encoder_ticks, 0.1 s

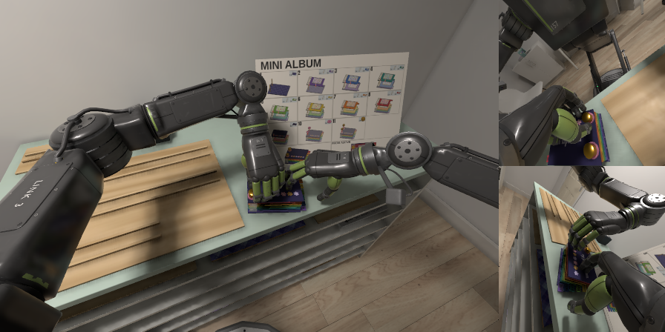R joints 77 56 -83 109 112 -43 -40, 440 -97 849, 7 26 -96, 18 95 27, 67, tips 15 6 124, 23 87 125, 6 88 125, -10 40 66, -21 39 59. L joints 85 17 -82 76 122 -99 -93, 413 26 866, -2 1 -100, 91 40 -1, 22, tips 16 -28 124, 20 -68 126, 4 -62 124, -13 -61 122, -28 -63 109. Torso joints 300. Base. Head 6 46. Camera 99 7 1270, 69 7 -72, 10 -100 0
2924,2682,1107,3289,3318,1556,1593,67,15,6,124,23,87,125,6,88,125,-10,40,66,-21,39,59,3018,2238,1113,2909,3433,916,995,22,16,-28,124,20,-68,126,4,-62,124,-13,-61,122,-28,-63,109,300,0,0,2048,2113,2569

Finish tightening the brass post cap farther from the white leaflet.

2926,2669,1083,3278,3290,1539,1614,52,15,6,124,23,87,125,6,75,126,-10,40,66,-21,39,59,3005,2328,1126,3013,3417,1073,1218,30,15,-24,124,21,-69,126,4,-67,125,-13,-69,122,-28,-71,109,300,0,0,2048,2113,2568
